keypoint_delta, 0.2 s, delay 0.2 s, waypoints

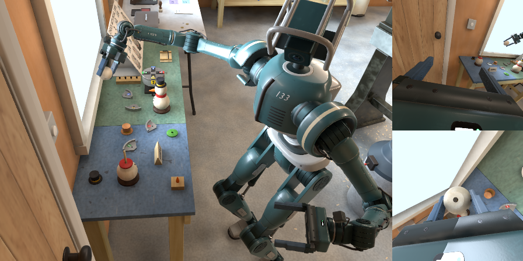R -358 800 1210, -42 77 -49, 43 64 64, 55. L 245 782 496, -98 7 17, 17 5 98, 110. Base. Camera 1057, 2 67 74, 100 -3 0

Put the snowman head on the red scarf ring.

R501484394520526515513499499 L500500500 B500500500
